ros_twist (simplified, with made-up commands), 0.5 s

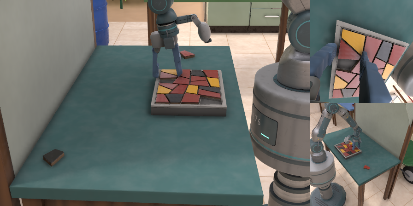R 368 -222 54, -18 9 -98, -89 41 20, 63. Base. Camera 870 1006 604, -29 -85 -45, -94 33 -2

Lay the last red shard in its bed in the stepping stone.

twist: {linear: {x: -0.033, y: -0.048, z: 0.041}, angular: {x: 0.00, y: -0.01, z: -0.21}}
gripper: {position: 0.069}
cmd_vel: {linear: {x: 0.000, y: 0.000}, angular: {z: 0.000}}
